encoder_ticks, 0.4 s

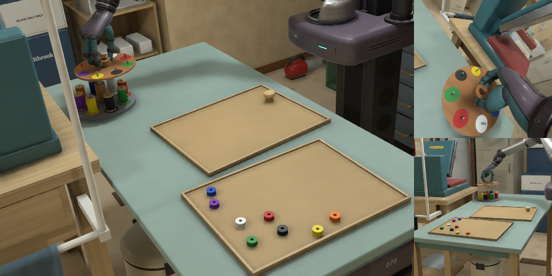R joints 54 61 42 60 -5 46 -57, 658 -278 940, -1 1 -100, 92 40 0, 30, tips 16 25 124, 24 71 125, 6 70 125, -10 43 56, -22 42 51. Torso joints 676. Base. Camera 1058 1156 1501, -38 -77 -51, -87 49 -10
2658,2738,2520,2735,1987,2570,1400,30,16,25,124,24,71,125,6,70,125,-10,43,56,-22,42,51,676,0,0,2048

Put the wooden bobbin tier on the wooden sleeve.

2640,2808,2502,2612,1984,2606,1390,15,17,45,118,22,60,123,6,60,122,-10,43,56,-21,42,51,676,0,0,2048
